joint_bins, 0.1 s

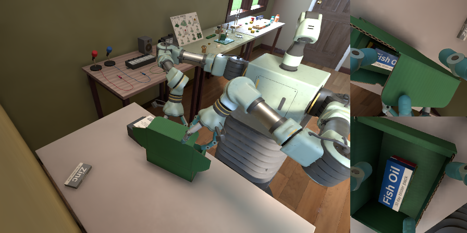R joints 99 71 -100 135 -127 85 39, 412 -280 124, 31 15 -94, -95 -4 -32, 96, tips 0 -56 147, 49 28 146, -48 29 147. L joints 97 10 -76 108 -134 101 60, 470 -105 252, 34 -35 -87, 92 -5 38, 79, tips 0 48 147, 42 -24 147, -36 -27 146. Torso joints 322. Base. Camera 883 187 763, -56 -53 -64, -71 71 4

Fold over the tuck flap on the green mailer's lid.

130 132 130 109 147 128 92 174 128 128 128 128 128 128 128 128 128 127 131 131 128 132 125 122 142 128 128 128 128 128 128 126 130 128 128 128 128 128
